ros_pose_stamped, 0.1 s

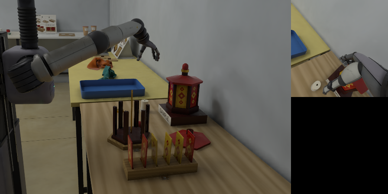R 551 269 288, -10 24 -97, 92 39 0, 81, tips 13 -10 103, 18 89 104, 3 90 105, -11 90 102. Base. Camera 343 -1185 564, 13 94 -31, 99 -13 4
pose: {position: {x: 0.5509, y: 0.2687, z: 0.2881}, orientation: {x: -0.549, y: -0.825, z: -0.072, w: 0.109}}
gripper: {position: 0.0806}
thumb: {thumb_x: 0.0125, thumb_y: -0.0104, thumb_z: 0.1033}
index: {index_x: 0.0177, index_y: 0.0890, index_z: 0.1043}
middle: {middle_x: 0.0033, middle_y: 0.0896, middle_z: 0.1053}
ring: {ring_x: -0.0105, ring_y: 0.0899, ring_z: 0.1022}
base: {forward: 0.0000, left: 0.0000, turn_left: 0.000}

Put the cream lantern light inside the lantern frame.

pose: {position: {x: 0.5504, y: 0.2695, z: 0.2545}, orientation: {x: -0.550, y: -0.825, z: -0.072, w: 0.109}}
gripper: {position: 0.0675}
thumb: {thumb_x: 0.0125, thumb_y: 0.0016, thumb_z: 0.1043}
index: {index_x: 0.0177, index_y: 0.0770, index_z: 0.1053}
middle: {middle_x: 0.0033, middle_y: 0.0776, middle_z: 0.1053}
ring: {ring_x: -0.0105, ring_y: 0.0779, ring_z: 0.1022}
base: {forward: -0.0001, left: 0.0000, turn_left: 0.000}
